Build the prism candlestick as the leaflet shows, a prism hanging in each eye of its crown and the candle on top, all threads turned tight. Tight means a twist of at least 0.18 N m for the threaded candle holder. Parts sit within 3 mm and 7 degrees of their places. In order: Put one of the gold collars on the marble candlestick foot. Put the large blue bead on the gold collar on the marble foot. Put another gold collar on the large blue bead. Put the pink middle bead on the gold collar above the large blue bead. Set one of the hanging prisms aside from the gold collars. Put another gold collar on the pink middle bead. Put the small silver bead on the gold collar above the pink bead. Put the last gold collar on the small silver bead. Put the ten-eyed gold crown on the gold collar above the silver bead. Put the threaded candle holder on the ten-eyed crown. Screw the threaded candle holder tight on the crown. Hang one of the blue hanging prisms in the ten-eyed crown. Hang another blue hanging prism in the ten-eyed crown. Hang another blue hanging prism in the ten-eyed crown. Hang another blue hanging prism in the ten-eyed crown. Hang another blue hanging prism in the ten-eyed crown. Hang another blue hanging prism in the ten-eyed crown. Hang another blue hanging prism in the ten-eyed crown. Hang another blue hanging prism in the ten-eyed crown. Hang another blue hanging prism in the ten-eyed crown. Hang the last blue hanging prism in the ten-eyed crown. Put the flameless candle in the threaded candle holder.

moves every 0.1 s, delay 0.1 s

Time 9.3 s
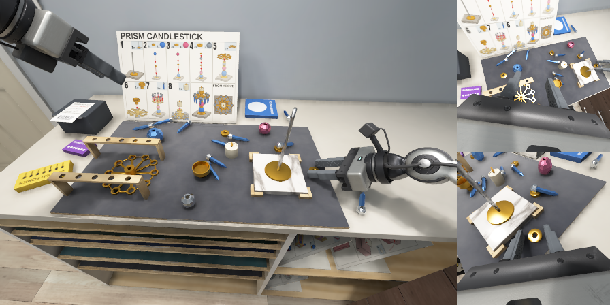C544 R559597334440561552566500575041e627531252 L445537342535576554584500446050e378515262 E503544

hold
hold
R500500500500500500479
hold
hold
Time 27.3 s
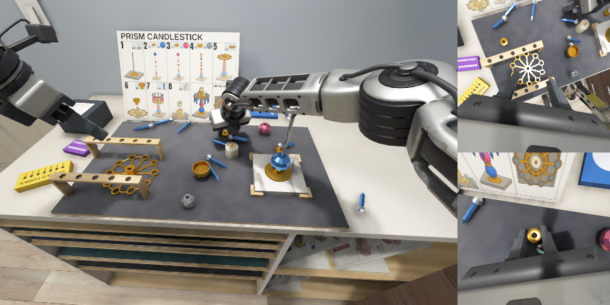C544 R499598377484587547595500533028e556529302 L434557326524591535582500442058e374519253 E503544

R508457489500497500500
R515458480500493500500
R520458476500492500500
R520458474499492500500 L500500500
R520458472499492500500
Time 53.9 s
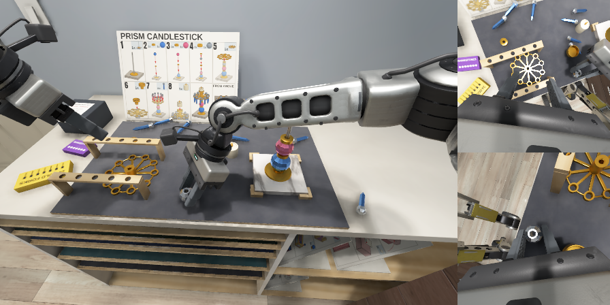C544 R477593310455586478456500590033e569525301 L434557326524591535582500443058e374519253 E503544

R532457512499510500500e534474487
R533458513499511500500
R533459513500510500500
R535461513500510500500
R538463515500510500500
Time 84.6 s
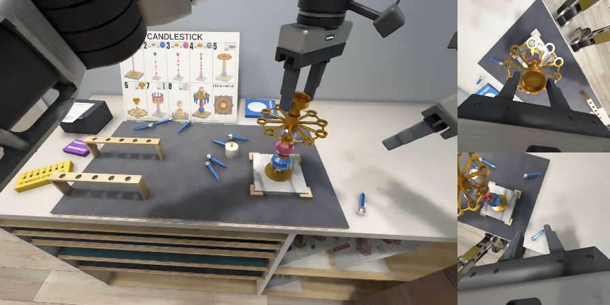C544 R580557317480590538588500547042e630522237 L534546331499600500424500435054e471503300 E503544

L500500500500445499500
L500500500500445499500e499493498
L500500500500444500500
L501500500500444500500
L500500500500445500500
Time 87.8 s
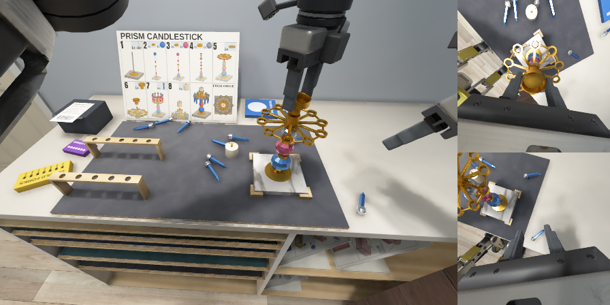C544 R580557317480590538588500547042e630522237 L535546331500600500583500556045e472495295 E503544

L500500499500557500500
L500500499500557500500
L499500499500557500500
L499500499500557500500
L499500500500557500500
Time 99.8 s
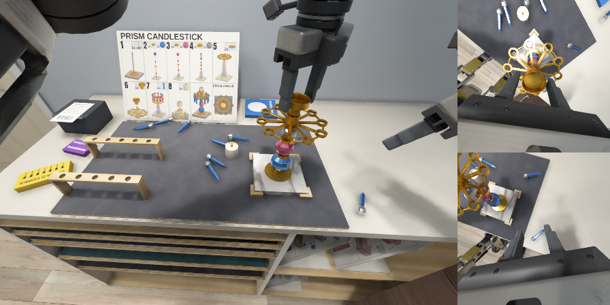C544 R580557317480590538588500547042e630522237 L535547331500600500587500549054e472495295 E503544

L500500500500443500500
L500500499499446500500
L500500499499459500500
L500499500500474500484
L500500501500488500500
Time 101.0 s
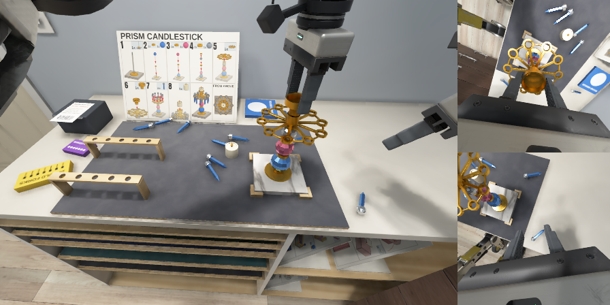C544 R580557317480590538588500547042e630522237 L535547331500600500484500599045e474492292 E503544

L500501500500556500500
L500501500500556500500
L500501500500557500500
L500501500500557500500
L500501500500557500500
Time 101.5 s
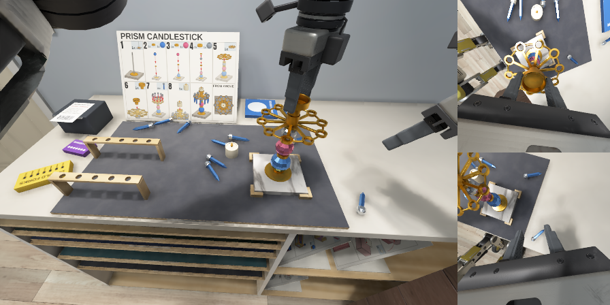C544 R580557317480590538588500547042e630522237 L535547331500600500576500565045e473495295 E503544

L500501500500557500500
L500501500500557500500
L499501500500557500500
L499501500500557500500
L499501500500557500500
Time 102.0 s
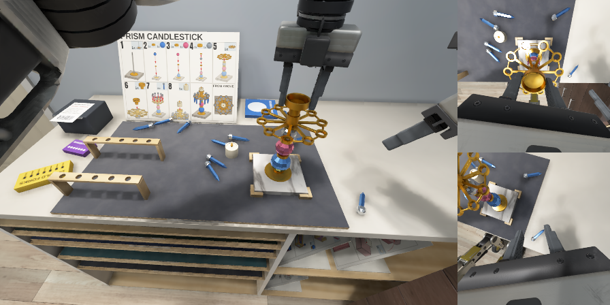C544 R580557317480590538588500547042e630522237 L535547331500600500592500462045e471498297 E503544

L499501500500557500500
L499501500500556500500
L499501500500556500500e497502501
L499501500500557500500
L499501500500557500500
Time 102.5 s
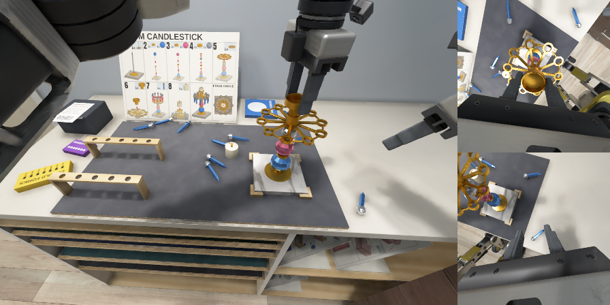C544 R580557317480590538588500547042e630522237 L535547331500600500509500400045e471501299 E503544

L499501500500557500500
L499501500500557500500
L499501500500557500500
L499501500500557500500
L499501501500557500500
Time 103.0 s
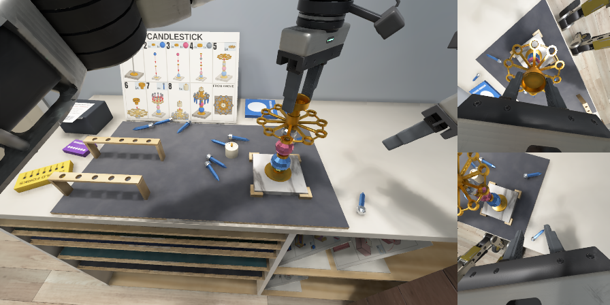C544 R580557317480590538588500547042e630522237 L535547331500600500416500446045e470504300 E503544

L499501501500557500500
L499501501500557500500
L499501501500557500500
L499501501500554500500
L500501500500541500500
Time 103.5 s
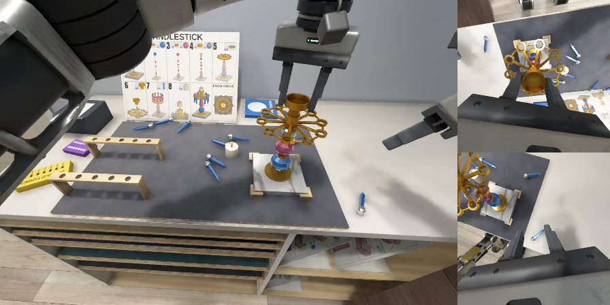C544 R580557317480590538588500547042e630522237 L535547331500600500414500551045e471506301 E503544

L500501500500526500510
L500501500500512500509
L500500500
hold
L500499500500500500500
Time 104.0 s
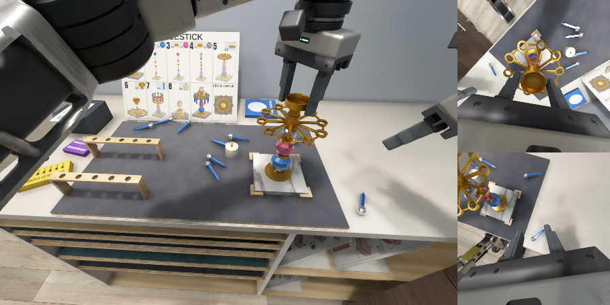C544 R580557317480590538588500547042e630522237 L535547331500600500443500582054e471507301 E503544

hold
hold
L500500500500478500500
L500500500500455500500
L500500500500448500500
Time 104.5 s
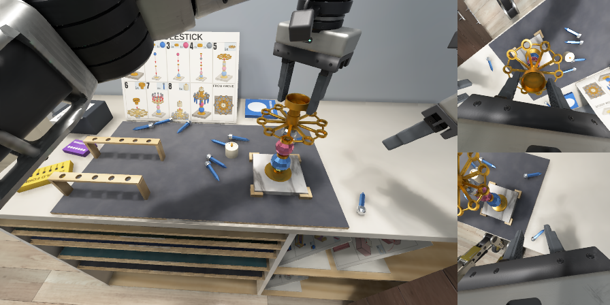C544 R580557317480590538588500547042e630522237 L534547331500600500426500567054e471507301 E503544

L500500500500448500500e499494498
L500500500500447500500
L500500500500447500500
L500500500500448500500
L500500500500448500500
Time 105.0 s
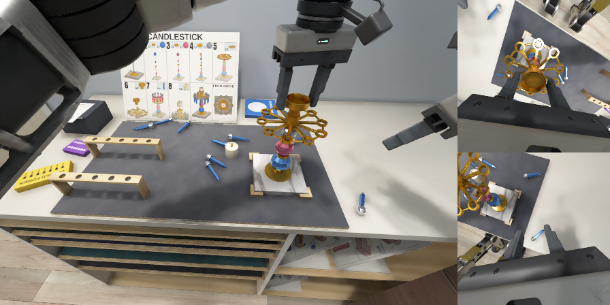C544 R580557317480590538588500547042e630522237 L534547331500600500404500473054e471505300 E503544

L500500500500447500500
L500500500500447500500
L500500500500448500500
L500500500500448500500
L500500500500447500500e500493497
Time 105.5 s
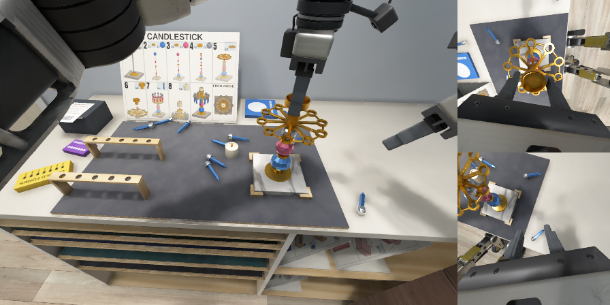C544 R580557317480590538588500547042e630522237 L534547331500600500472500404054e471503300 E503544

L501500500500447500500
L500500500500448500500
L500500500500448500500
L500500500500447500500
L500500500500447500500
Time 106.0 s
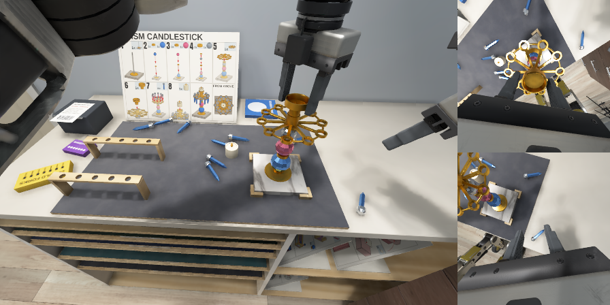C544 R580557317480590538588500547042e630522237 L535547331500600500566500425054e471500298 E503544

L500500500500448500500
L500500500500450500500
L500500500500462500500
L500500500500476500484
L500500500500489500500
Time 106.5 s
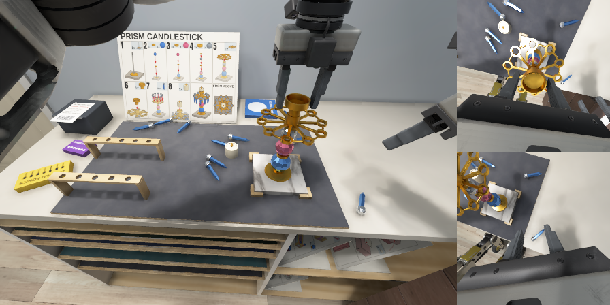C544 R580557317480590538588500547042e630522237 L535547331500600500600500501054e471498297 E503544

L500500500500497500500
hold
L500500500500500500491
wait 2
L499500500500524500500e500499500
L499500500500548500500
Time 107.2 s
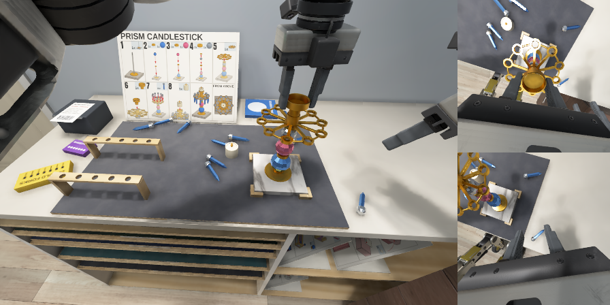C544 R580557317480590538588500547042e630522237 L535547331500600500600500502045e471497297 E503544

L499500500500555500500
L499500500500555500500
L499500500500555500500
L499500500500556500500
L499500500500556500500
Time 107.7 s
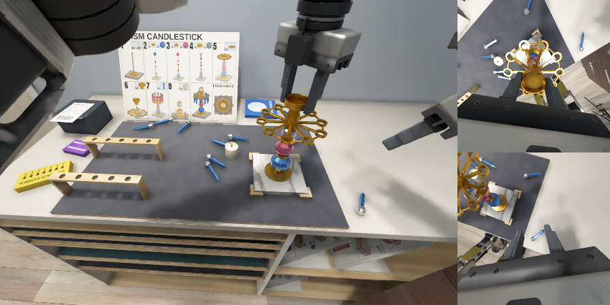C544 R580557317480590538588500547042e630522237 L535547331500600500552500414045e471500298 E503544

L499500500500555500500
L499500500500555500500
L499500500500556500500
L499500500500556500500
L499500500500556500500
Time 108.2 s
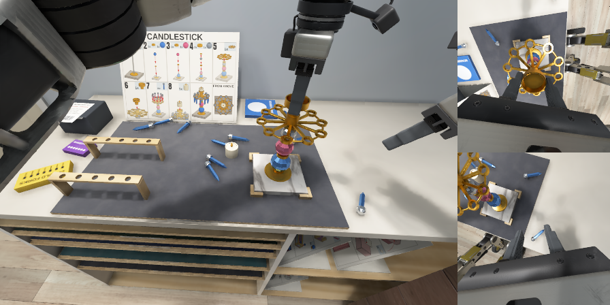C544 R580557317480590538588500547042e630522237 L535547331500600500459500409045e471503300 E503544

L499500500500555500500
L499500501500555499500
L499500501500556499500
L500500501500556500500
L500501500500556500500
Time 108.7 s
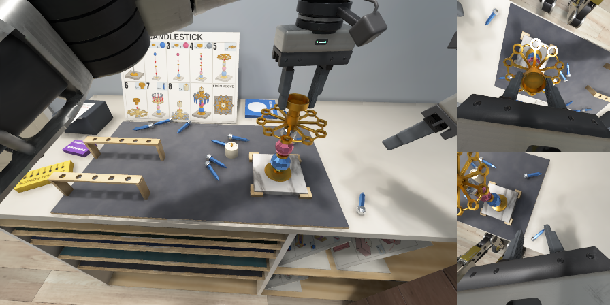C544 R580557317480590538588500547042e630522237 L535547331500600500400500502045e470506301 E503544

L500500500500554499500e500500501
L500500501500541499500
L500500500500526500500
L500500500500514500500
hold
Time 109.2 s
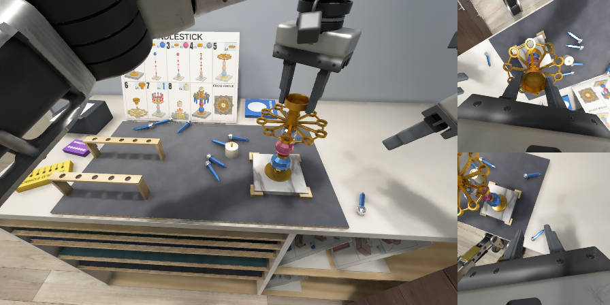C544 R580557317480590538588500547042e630522237 L535547331500600500425500567046e471506301 E503544

L499500500
hold
L499500500500502500510
hold
hold
hold
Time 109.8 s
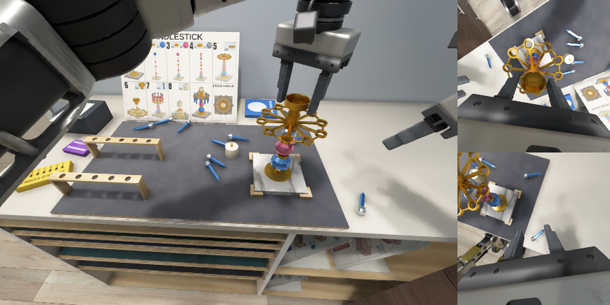C544 R580557317480590538588500547042e630522237 L534547331500600500429500570055e470506301 E503544

hold
hold
L500484500
L498471501500498500500
L491475506499488498500
L482488513497478496500
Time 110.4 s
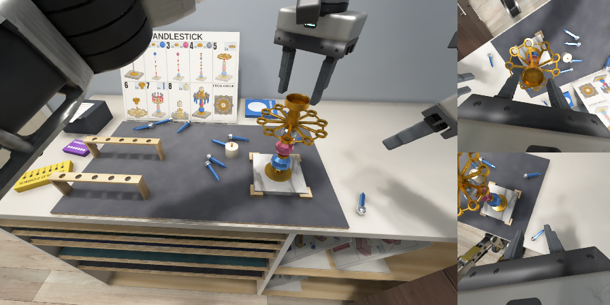C544 R580557317480590538588500547042e630522237 L534541331500600500428500570055e472503299 E503544

L476498518496472495500
L475505518496469495475
L477512518496467495500
L478517519496467495500
L479519519495468495500
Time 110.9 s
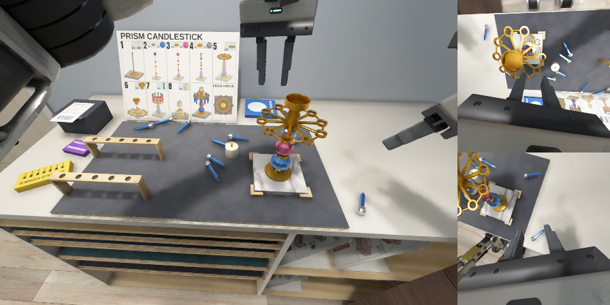C544 R580557317480590538588500547042e630522237 L522540340510599496403511523031e459505304 E503544

L479520518496468495500
L479520519496467495500
L479520519496467495500
L479520520496468495500
L479520520496468494500
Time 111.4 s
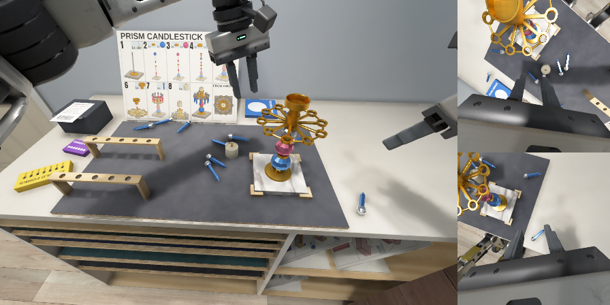C544 R580557317480590538588500547042e630522237 L511551351522598498410519461030e444512307 E503544

L478518520496467494500e477507500
L478518521496467495500
L478517521496468495500
L478518521496468495500
L477517522496468495500
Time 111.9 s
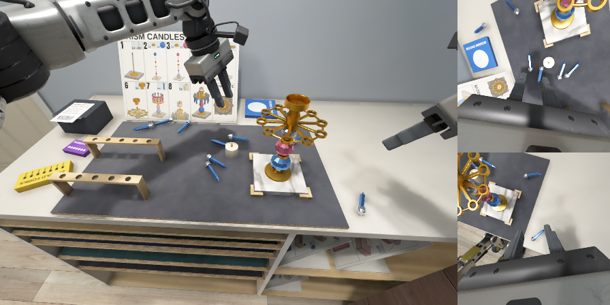C544 R580557317480590538588500547042e630522237 L499562363530595507453522414030e432517307 E503544

L477517522496467495500
L477517522496467495500
L476517522497468495500
L476517522496468495500
L476518522496467495500
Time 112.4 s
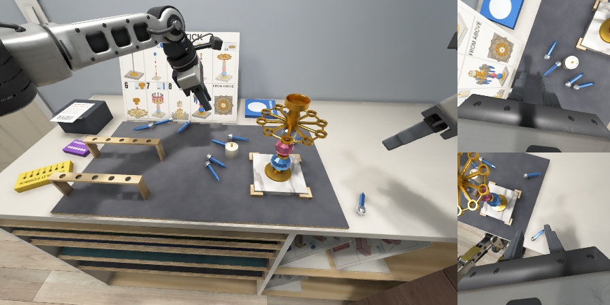C544 R580557317480590538588500547042e630522237 L486571375531593520515516402030e425522306 E503544

L476517522496467495500
L476517521496468495500
L477518520497468495500
L479520518497469495500
L484527514497478497500
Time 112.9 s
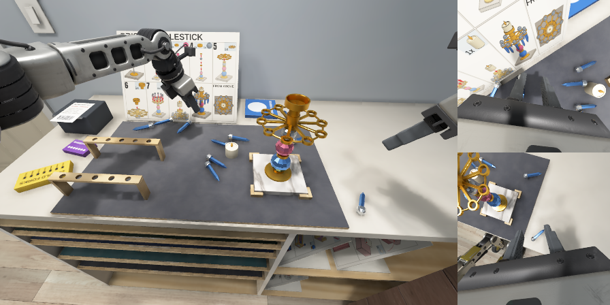C544 R580557317480590538588500547042e630522237 L473581387524592530571504430030e425526306 E503544

L490530509499488499500
L495520504
hold
L500500500500500500500
hold
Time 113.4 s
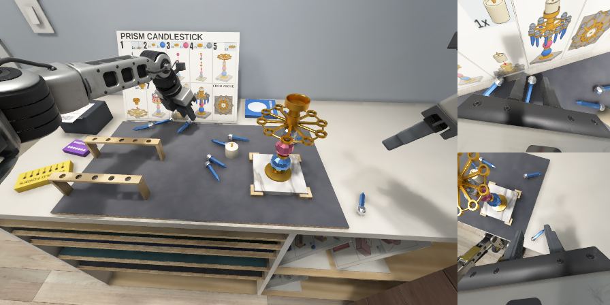C544 R580557317480590538588500547042e630522237 L467592391520592533585500447030e428532307 E503544

hold
L500507500500501500500
L500515500
L500515500500501500500
L500509500
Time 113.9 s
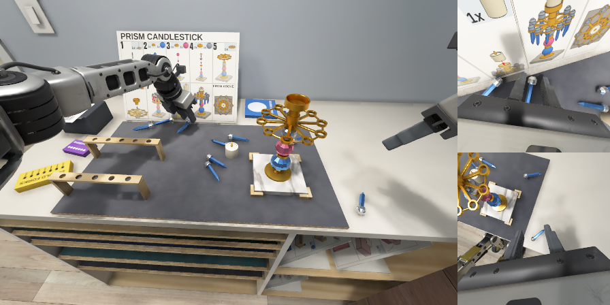C544 R580557317480590538588500547042e630522237 L467595391520592533585500447030e429534307 E503544

L500504500
L500502500
L500501500
L500501500500500500479
L500500500
